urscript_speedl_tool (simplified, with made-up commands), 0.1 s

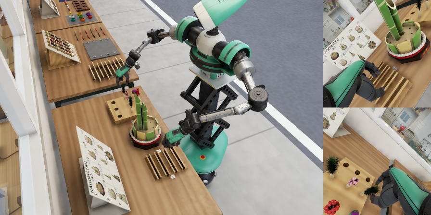R -265 1065 1401, 0 100 0, -91 0 -41, 20, tips 15 22 124, 15 70 125, 6 44 68, -10 40 60, -21 40 55. L 56 1115 913, -1 100 -1, 100 1 7, 37, tips 15 -21 124, 24 -73 125, 7 -72 125, -10 -40 66, -21 -39 60. Base. Camera 1241, 0 67 74, 100 0 0

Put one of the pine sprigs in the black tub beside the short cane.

right: speedl(in_tool([0.000, 0.002, -0.056, 0.00, 0.00, 0.00]), a=5)
right: rq_move(241)
right: set_thumb([0.000, 0.000, 0.000])
right: set_index([0.000, 0.000, 0.000])
right: set_middle([0.000, 0.000, 0.000])
right: set_ring([0.000, 0.000, 0.000])
right: set_little([0.000, 0.000, 0.000])
left: speedl(in_tool([0.000, 0.000, 0.000, 0.00, 0.00, 0.00]), a=5)
left: rq_move(157)
left: set_thumb([0.000, 0.000, 0.000])
left: set_index([0.000, 0.000, 0.000])
left: set_middle([0.000, 0.000, 0.000])
left: set_ring([0.000, 0.000, 0.000])
left: set_little([0.000, 0.000, 0.000])
set_base([0.000, 0.000, 0.00])
